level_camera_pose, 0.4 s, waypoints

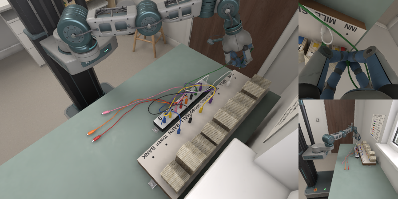R 373 531 583, 44 89 -15, 85 -35 41, 6, tips 0 -10 154, 8 0 153, 0 15 156, -16 0 156. Camera 1404, -4 80 60, 100 5 0
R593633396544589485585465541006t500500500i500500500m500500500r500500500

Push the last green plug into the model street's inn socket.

R594643396545588485584464541000t500514492i478500484m500470480r530500480
